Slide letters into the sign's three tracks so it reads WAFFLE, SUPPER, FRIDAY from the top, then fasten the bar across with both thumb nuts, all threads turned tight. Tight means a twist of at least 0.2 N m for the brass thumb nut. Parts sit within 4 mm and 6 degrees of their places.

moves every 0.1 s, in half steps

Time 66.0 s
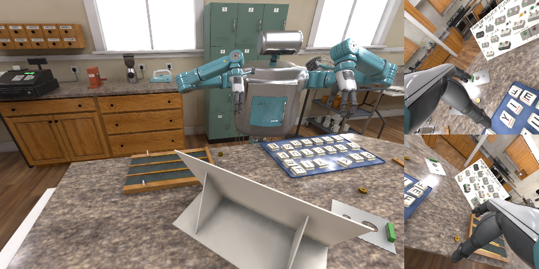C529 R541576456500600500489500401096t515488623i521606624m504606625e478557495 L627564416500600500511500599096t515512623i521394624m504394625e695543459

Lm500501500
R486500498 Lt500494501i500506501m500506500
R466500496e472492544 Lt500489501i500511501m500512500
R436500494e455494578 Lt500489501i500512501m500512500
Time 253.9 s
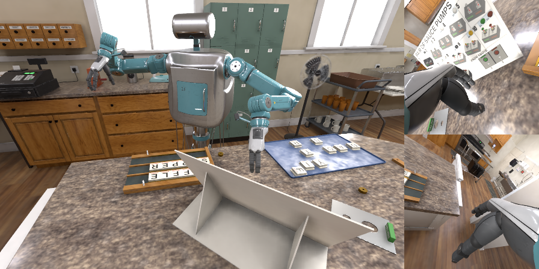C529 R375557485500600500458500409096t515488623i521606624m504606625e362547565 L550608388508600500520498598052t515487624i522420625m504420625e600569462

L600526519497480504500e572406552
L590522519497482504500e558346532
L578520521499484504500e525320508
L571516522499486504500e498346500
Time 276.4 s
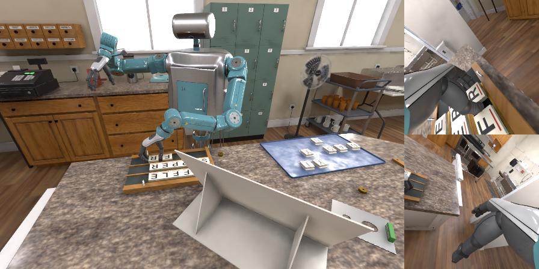C529 R375557485500600500458500409096t515488623i521606624m504606625e362547565 L443627426500600500598500517047t515484624i521423625m504422625e532593453

hold
hold
hold
L500488500t500501500i500499500m500499500
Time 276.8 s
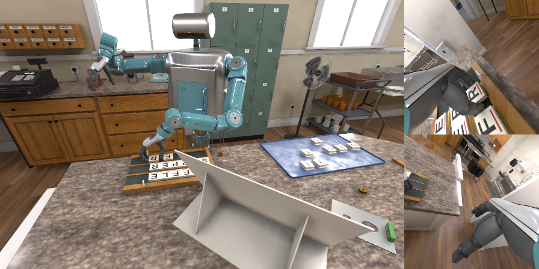C529 R375557485500600500458500409096t515488623i521606624m504606625e362547565 L443627426500600500598500517049t515485624i522421625m504421625e532593453

L504474501
L520464499
L545464497
L582478497
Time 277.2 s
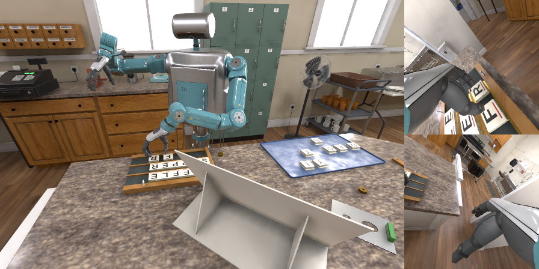C529 R375557485500600500458500409096t515488623i521606624m504606625e362547565 L450619426500600500598500517051t515486624i522420625m504420625e536592452

L610496496
L624502496
L629504495
L629504495
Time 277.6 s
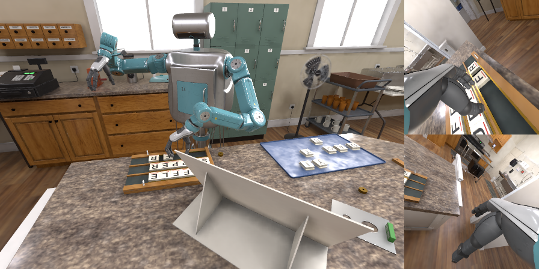C529 R375557485500600500458500409096t515488623i521606624m504606625e362547565 L473620425500600500598500517051t515486624i522420625m504420625e560593453

L626504496
L626504496502502500500
L627504494
L627504494
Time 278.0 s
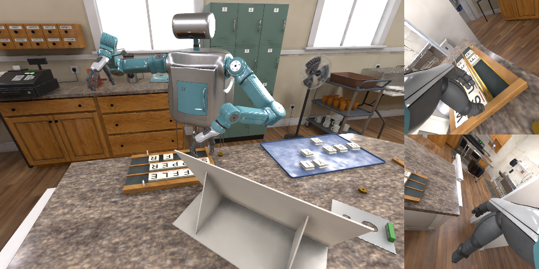C529 R375557485500600500458500409096t515488623i521606624m504606625e362547565 L504620423499600500599501517051t515486624i522420625m504420625e585587460

L627504494500500500500
L626504496
L624504496
L612502496
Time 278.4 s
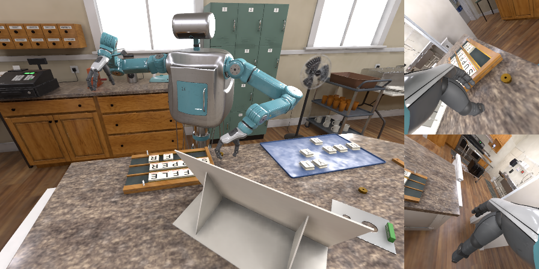C529 R375557485500600500458500409096t515488623i521606624m504606625e362547565 L530621422499600499599501517051t515486624i522420625m504420625e606571471

L594502495
L588502496500502500500e528478541
L604504497e516532561
L624506498
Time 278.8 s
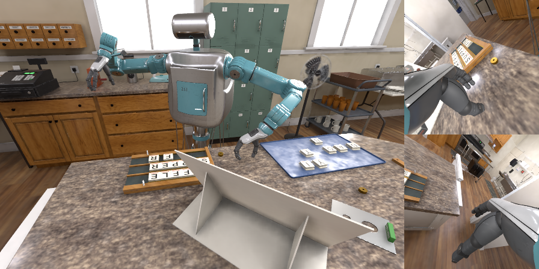C529 R375557485500600500458500409096t515488623i521606624m504606625e362547565 L552621421498600499599502516051t515486624i522420625m504420625e613565480

L630504497
L628504497
L626506496
L628506499
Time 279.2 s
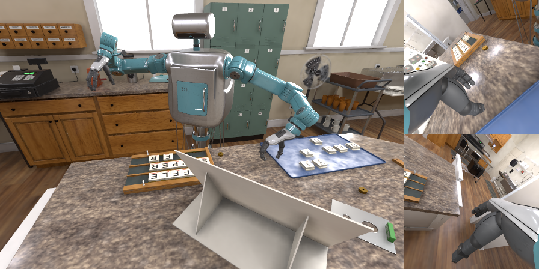C529 R375557485500600500458500409096t515488623i521606624m504606625e362547565 L576621420498600499599503516051t515486624i522420625m504420625e615570490

L628506499502500498500e505488497
L628506497
L626506496
L618506497
